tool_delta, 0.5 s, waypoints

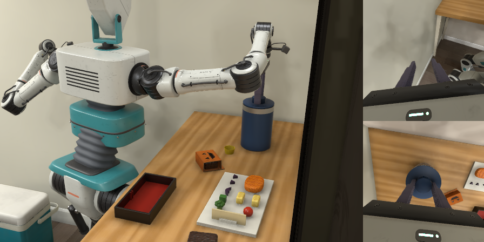R 297 507 1506, 0 100 0, -33 0 -95, 52. L -446 574 1915, 65 74 17, 25 0 -97, 52. Base. Camera 707, 0 37 93, 100 0 0

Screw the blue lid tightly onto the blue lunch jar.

R499500507500500620490 L500500500 B500500500
